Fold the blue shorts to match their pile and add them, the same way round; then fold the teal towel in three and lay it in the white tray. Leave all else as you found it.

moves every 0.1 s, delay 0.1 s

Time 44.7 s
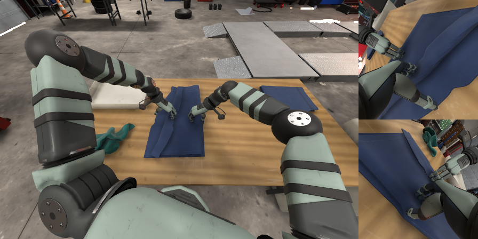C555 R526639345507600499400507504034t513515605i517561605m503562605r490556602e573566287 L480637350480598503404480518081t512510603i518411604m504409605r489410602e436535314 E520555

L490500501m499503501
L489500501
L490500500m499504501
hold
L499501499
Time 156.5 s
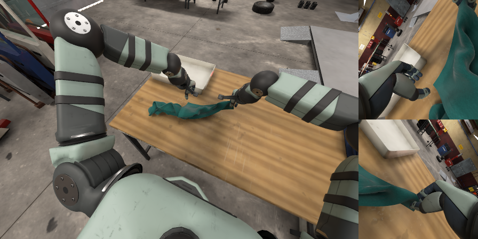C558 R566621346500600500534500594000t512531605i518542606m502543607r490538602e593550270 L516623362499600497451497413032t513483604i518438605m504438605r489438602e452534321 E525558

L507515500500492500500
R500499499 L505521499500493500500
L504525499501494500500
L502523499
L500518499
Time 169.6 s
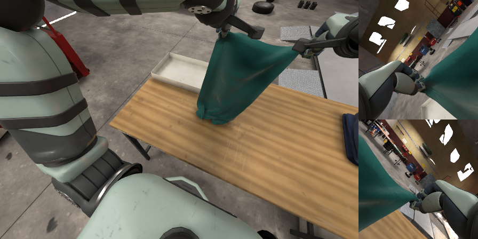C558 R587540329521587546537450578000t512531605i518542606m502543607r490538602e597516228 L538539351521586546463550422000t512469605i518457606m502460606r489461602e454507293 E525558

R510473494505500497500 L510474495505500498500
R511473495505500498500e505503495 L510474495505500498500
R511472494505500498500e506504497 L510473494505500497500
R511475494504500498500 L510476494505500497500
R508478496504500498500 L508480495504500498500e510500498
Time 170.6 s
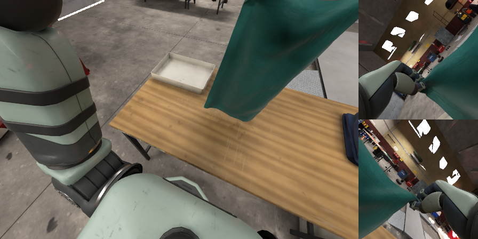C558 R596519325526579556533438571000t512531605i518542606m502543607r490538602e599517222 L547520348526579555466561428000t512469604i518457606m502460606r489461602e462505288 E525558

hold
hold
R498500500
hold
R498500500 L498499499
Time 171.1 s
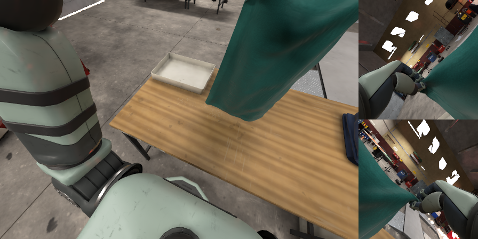C558 R596519325526579556533438571000t512531605i518542606m502543607r490538602e599517222 L547520348526579556466561428000t512469604i518457606m502460606r489461602e462505289 E525558

R497500500 L497499500
hold
R497499499
R498499499 L498500499
hold
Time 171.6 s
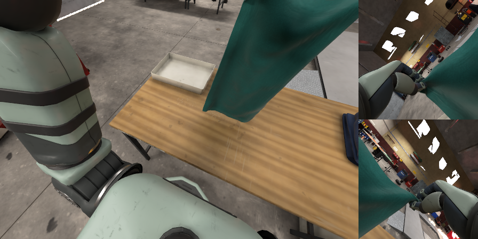C558 R596520326526579556533438571000t512531605i518542606m502543607r490538602e599517223 L546520349526579556466561428000t512469604i518457606m502460606r489461602e461505289 E525558

E499499
E485493
E458479
E425464
E401452
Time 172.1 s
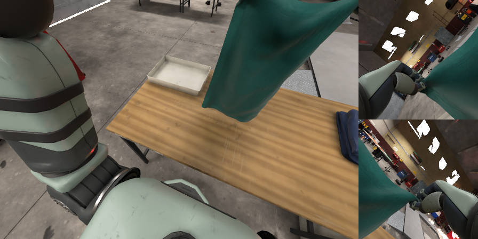C554 R581521338518579559522438575000t512531605i518542606m502543607r490538602e599518236 L528521353517579559477561424000t512469604i518457606m502460606r489461602e453506281 E517554

E396450
E412457
E444473
hold
hold
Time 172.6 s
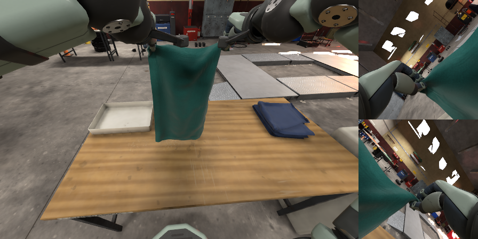C543 R532525358492579561490438578000t512531605i518542606m502543607r490538602e589522272 L477525351492579561510561422000t512469604i518457606m502460606r489461602e437510255 E493543

hold
hold
hold
hold
hold
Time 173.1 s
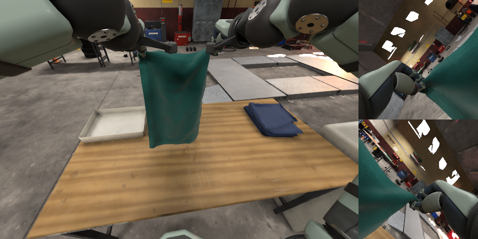C542 R529525359491579561489438578000t512531605i518542606m502543607r490538602e588522274 L475525351491579561511561422000t512469604i518457606m502460606r489461602e437511254 E492542

hold
hold
hold
hold
hold
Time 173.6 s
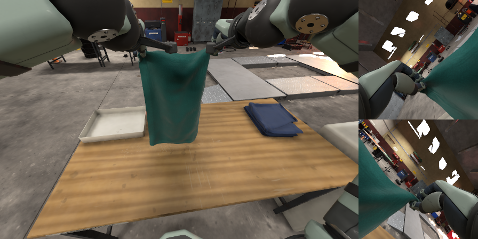C542 R529525359491579561489438578000t512531605i518542606m502543607r490538602e588522274 L475525351491579561511561422000t512469604i518457606m502460606r489461602e437511254 E492542

hold
hold
hold
hold
hold
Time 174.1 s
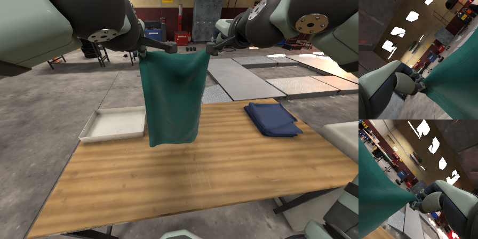C542 R529525359491579561489438578000t512531605i518542606m502543607r490538602e588522274 L475525351491579561511561422000t512469604i518457606m502460606r489461602e437511254 E492542

hold
hold
hold
hold
hold
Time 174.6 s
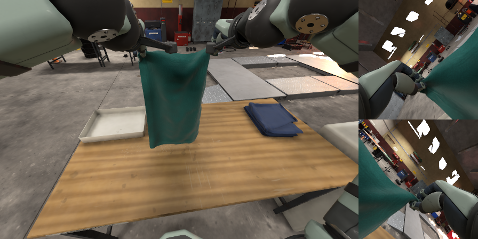C542 R529525359491579561489438578000t512531605i518542606m502543607r490538602e588522274 L475525351491579561511561422000t512469604i518457606m502460606r489461602e437511254 E492542

hold
hold
hold
hold
hold
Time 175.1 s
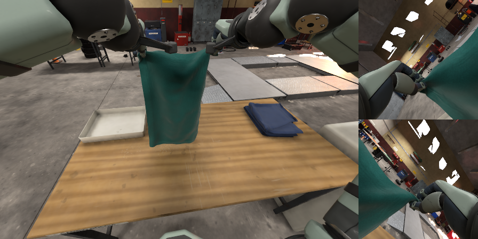C542 R529525359491579561489438578000t512531605i518542606m502543607r490538602e588522274 L475525351491579561511561422000t512469604i518457606m502460606r489461602e437511254 E492542

hold
hold
hold
hold
hold
R500499499500500499500
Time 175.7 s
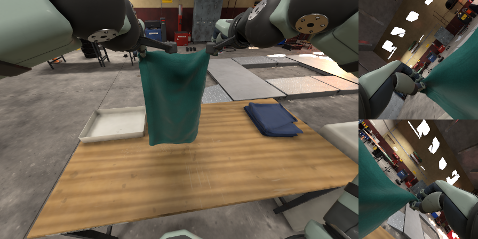C542 R529525359491579561489438578000t512531605i518542606m502543607r490538602e588522274 L475525351491579561511561422000t512469604i518457606m502460606r489461602e437511254 E492542

R500498499499500497500 L499498498
R501497499499501494500 L499497498
R502497499499501491500 L499497498
R502497499499500490500 L499497499499500500500
R503496499499500489500 L499497499
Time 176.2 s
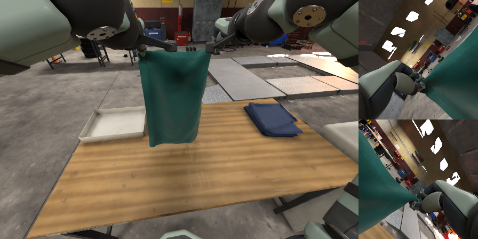C542 R531524359501580560482442579000t512531605i518542606m502543607r490538602e585520273 L475524351491579560511561421000t512469604i518457606m502460606r489461602e437510254 E492542

R503497499499500489500 L499497499499500500500
R503497499499501489500 L499496498499500500500
R503496499499501489500 L498496498499500499500
R503496499499501489500 L498496498499500499500
R503497500499501489500
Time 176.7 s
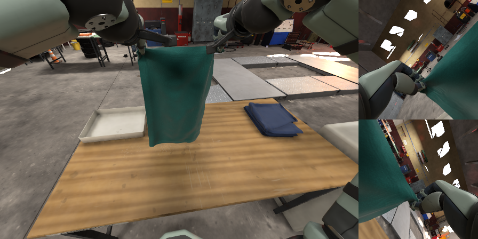C542 R533523359517580558472448580000t512531605i518542606m502543607r490538602e579516272 L475523351492581558512559420000t512469604i518457606m502460606r489461602e438510254 E492542

R503497500499501489500 L499497499499500500500
R503497500499501489500 L499497499
R503497499499501491500 L499497498
R502498499500501493500 L499497498
R501499499500500495500 L499498498499500500500
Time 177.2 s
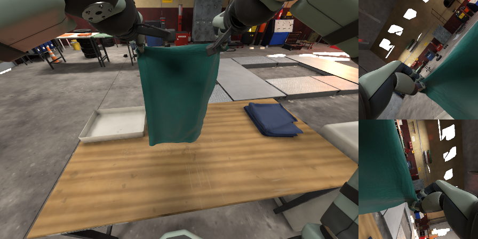C542 R535521360534576556464456582000t512531605i518542606m502543607r490538602e574514271 L475522351492581557512558419000t512469604i518457606m502460606r489461602e439510254 E492542

R501499499500500498500 L499499499
hold
hold
hold
R500499498
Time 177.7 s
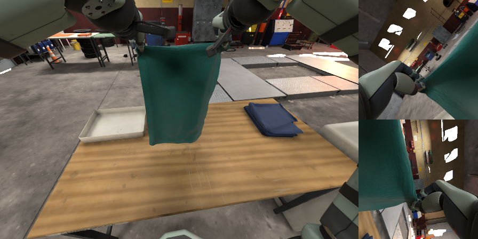C542 R536521360536575556463457582000t512531605i518542606m502543607r490538602e573514271 L475522351492582557512557419000t512469604i518457606m502460606r489461602e439510254 E492542

hold
hold
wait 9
B501498500
B506490500
B515477500
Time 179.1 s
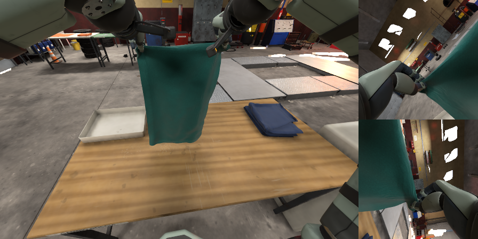C542 R536521360536575556463456582000t512531605i518542606m502543607r490538602e575514272 L475521351492582557512557419000t512469604i518457606m502460606r489461602e440510255 E492542

B522465500
B527456500
B530452500
B529455501
B525461501
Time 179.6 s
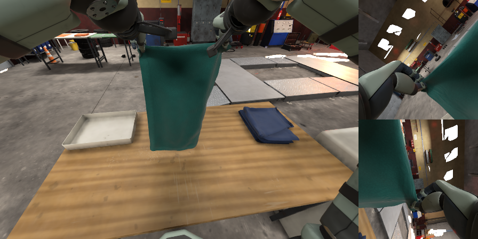C542 R536522360535575555463457582000t512531605i518542606m502543607r490538602e572514270 L475522351491582556511557418000t512469604i518457606m502460606r489461602e438510253 E492542

L493497493 B519470500
B511483500
hold
hold
hold
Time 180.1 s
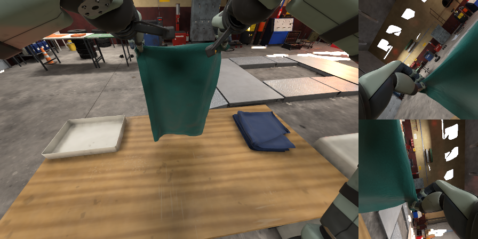C542 R535521359535575556463457582000t512531605i518542606m502543607r490538602e572513270 L474522350492582556511557419000t512469604i518457606m502460606r489461602e437510252 E492542

hold
hold
hold
hold
hold
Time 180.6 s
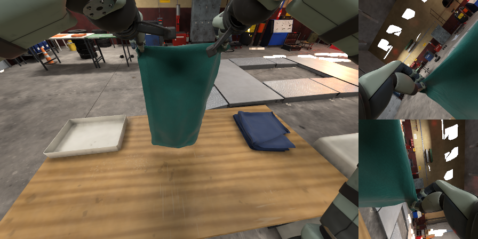C542 R536522360536575556463457582000t512531605i518542606m502543607r490538602e573514271 L475522351492582556511557419000t512469604i518457606m502460606r489461602e439510253 E492542

hold
hold
L500500499
R500500500 L500500500
R498500502 L498500502
